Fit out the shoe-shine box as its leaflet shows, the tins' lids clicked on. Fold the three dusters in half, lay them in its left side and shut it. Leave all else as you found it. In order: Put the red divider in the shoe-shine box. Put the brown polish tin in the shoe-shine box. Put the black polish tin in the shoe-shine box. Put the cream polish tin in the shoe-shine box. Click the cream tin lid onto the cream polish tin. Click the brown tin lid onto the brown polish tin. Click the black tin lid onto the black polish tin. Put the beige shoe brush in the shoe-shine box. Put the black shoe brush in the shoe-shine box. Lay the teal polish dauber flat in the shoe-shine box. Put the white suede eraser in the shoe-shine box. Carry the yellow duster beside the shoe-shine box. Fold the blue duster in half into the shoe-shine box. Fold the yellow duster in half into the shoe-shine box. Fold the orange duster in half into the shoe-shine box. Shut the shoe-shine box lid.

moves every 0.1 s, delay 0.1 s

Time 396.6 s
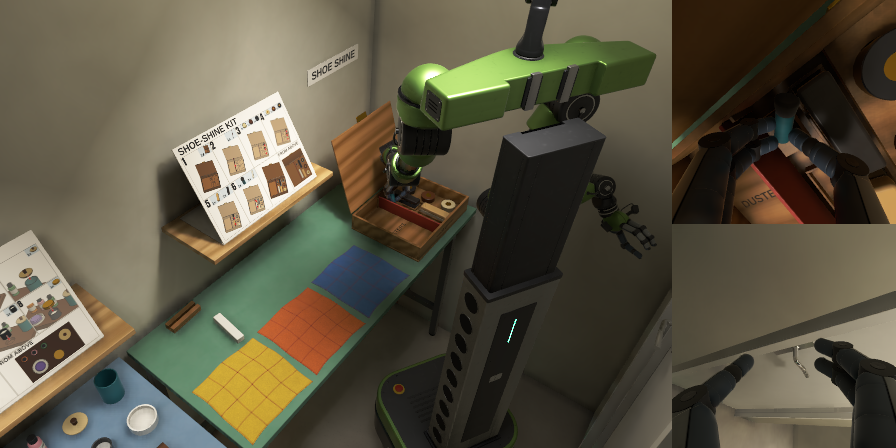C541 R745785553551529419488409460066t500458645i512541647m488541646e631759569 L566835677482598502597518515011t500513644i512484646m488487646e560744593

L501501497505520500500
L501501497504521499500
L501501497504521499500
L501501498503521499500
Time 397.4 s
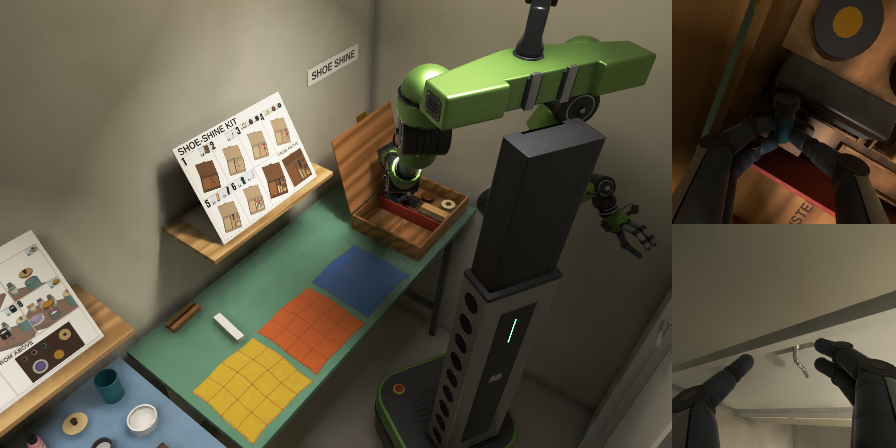C541 R745785553551529419488409460066t500458645i512541647m488541646e631759569 L566835676488598517594517470011t500514644i512484646m488487646e559745592

L500500499501517499500
L501500499500514500500
L501500498500511500500
hold
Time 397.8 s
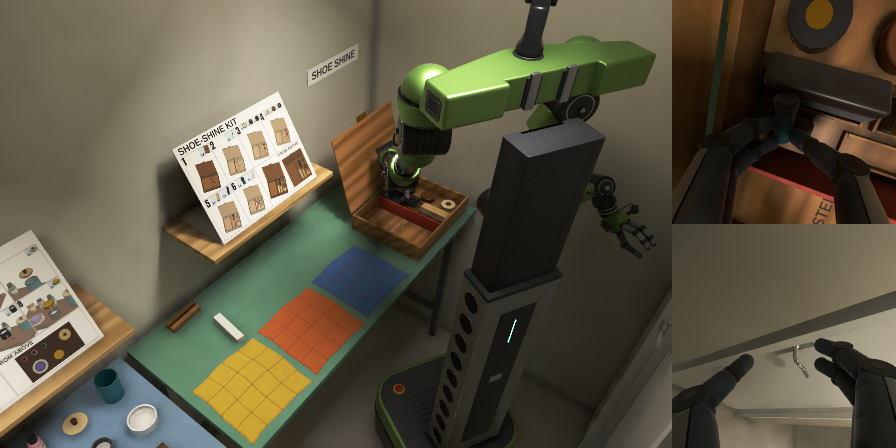C541 R745785553551529419488409460066t500458645i512541647m488541646e631759569 L566835676492598520587517453011t500514644i512484646m488487646e558743594

L501500499500504500500
hold
hold
Lm500501499
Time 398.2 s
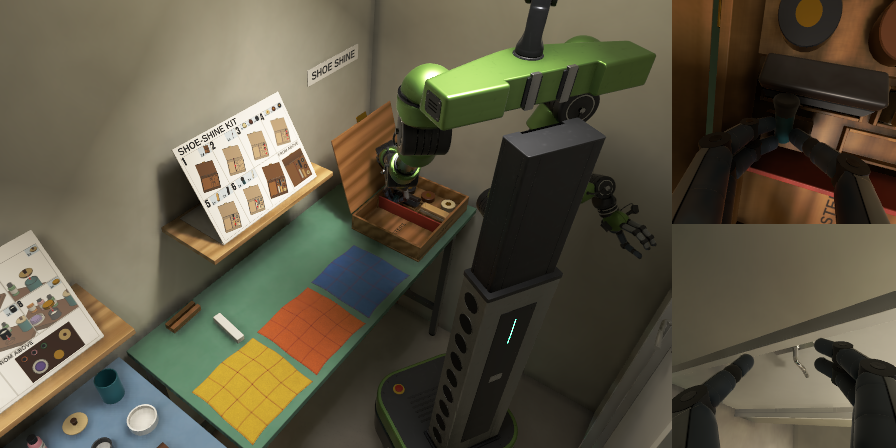C541 R745785553551529419488409460066t500458645i512541647m488541646e631759569 L566835676492598520584517449011t500514644i512484646m488487646e558743594

hold
hold
L500500498501500499500
L499500498503500498500
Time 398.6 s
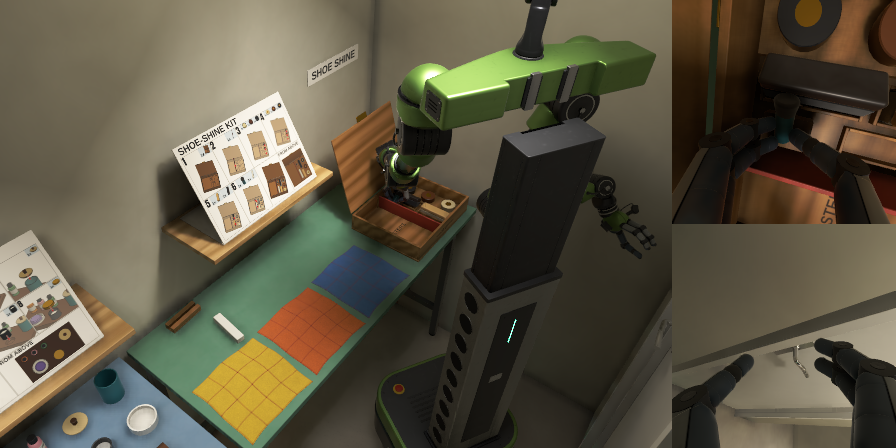C541 R745785553551529419488409460066t500458645i512541647m488541646e631759569 L566835676493598521584517449011t500514644i512484646m488487645e558743594

L499500497505500497500
L499500497506500496500
L499501497506500495500
L499501497507500495500
